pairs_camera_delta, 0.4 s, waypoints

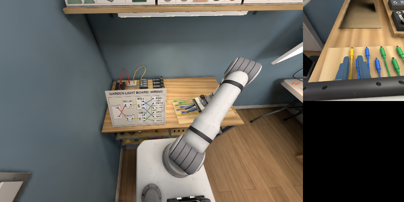R 294 75 835, -83 45 33, -20 -79 57, 19. Base. Camera 772, 0 -59 -80

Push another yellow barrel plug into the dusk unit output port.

position x=-35 y=+23 z=+8 rotation rx=-0.6 ry=+2.1 rz=+2.1 grip=-3 | base forward=+0 left=+0 turn_left=+0.0
